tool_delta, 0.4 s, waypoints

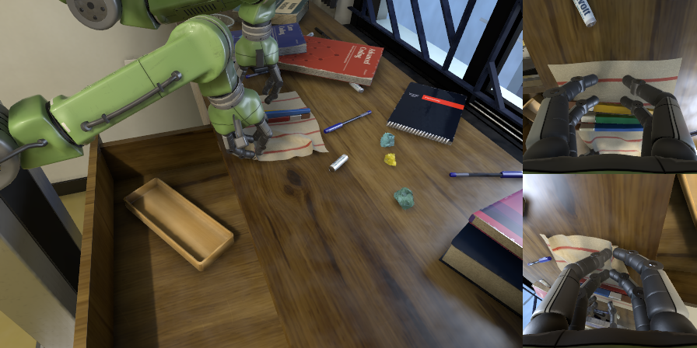R -14 429 537, 27 91 31, -93 33 -14, 0, tips 18 -4 148, 18 12 148, -18 5 149, -18 -7 148. L -12 427 720, -2 100 8, 99 0 17, 34, tips 18 25 147, 18 -25 146, -18 -25 146, -18 25 147. Base. Camera 1256, 0 69 72, 100 0 0

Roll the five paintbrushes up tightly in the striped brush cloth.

R500500500500500500499t500507497i500489496m500489495r500511496 L484500509500501501499t500499499i500500500m500500500r500500500 B500500500
